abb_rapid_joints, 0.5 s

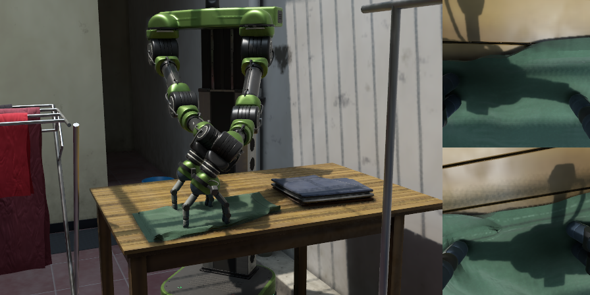R joints -44 52 31 -40 -85 -84, 602 178 821, 0 0 -100, -67 75 0, 101, tips 0 -58 146, 12 57 147, -12 63 146. L joints 12 44 47 36 -72 113, 744 301 822, 0 0 -100, 66 -75 0, 109, tips 0 63 145, 12 -64 147, -12 -63 146. Torso joints 590. Base. Camera 2090 966 1328, -90 -41 -18, -41 91 -1
T_ROB_R: MoveAbsJ [-43.6,51.6,30.9,-40.0,-85.3,-83.6], vmax, fine, tool0;
T_ROB_R: g_MoveTo 100.9;
T_ROB_R: Set_thumb [0.0,-58.2,146.0];
T_ROB_R: Set_index [11.5,56.9,146.9];
T_ROB_R: Set_middle [-11.5,62.7,146.0];
T_ROB_L: MoveAbsJ [12.1,43.5,46.6,36.1,-71.5,113.4], vmax, fine, tool0;
T_ROB_L: g_MoveTo 108.9;
T_ROB_L: Set_thumb [0.0,62.7,145.5];
T_ROB_L: Set_index [11.5,-63.7,146.7];
T_ROB_L: Set_middle [-11.5,-62.9,146.3];
Set_torso [589.6];
Set_base [0.0,0.0,0.0];

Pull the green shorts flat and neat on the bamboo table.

T_ROB_R: MoveAbsJ [-43.3,51.7,30.4,-40.2,-84.8,-83.6], vmax, fine, tool0;
T_ROB_R: g_MoveTo 118.1;
T_ROB_R: Set_thumb [0.0,-69.4,143.6];
T_ROB_R: Set_index [11.5,70.7,144.2];
T_ROB_R: Set_middle [-11.5,59.9,146.1];
T_ROB_L: MoveAbsJ [11.7,44.0,45.5,36.1,-70.8,113.4], vmax, fine, tool0;
T_ROB_L: g_MoveTo 107.9;
T_ROB_L: Set_thumb [0.0,63.0,145.5];
T_ROB_L: Set_index [11.5,-62.3,146.8];
T_ROB_L: Set_middle [-11.5,-62.4,146.5];
Set_base [0.1,0.0,0.0];
